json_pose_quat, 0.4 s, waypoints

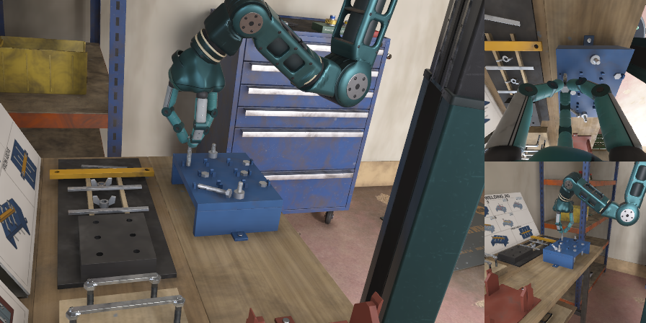R 377 175 119, 1 0 -100, -100 5 -1, 8, tips 0 -12 152, 10 6 152, -11 6 152. Base. Camera 213 987 442, 7 -91 -40, -98 -14 13
{"arm": {"position": [0.377, 0.175, 0.119], "rotation": [0.001, -0.687, 0.726, -0.003], "gripper": 0.008, "thumb": [0.000, -0.012, 0.152], "index": [0.010, 0.006, 0.152], "middle": [-0.011, 0.006, 0.152]}, "base": [0.000, 0.000, 0.000]}

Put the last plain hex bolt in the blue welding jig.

{"arm": {"position": [0.377, 0.175, 0.111], "rotation": [0.002, -0.687, 0.726, -0.003], "gripper": 0.000, "thumb": [0.000, -0.003, 0.147], "index": [-0.003, -0.001, 0.144], "middle": [0.002, -0.002, 0.144]}}
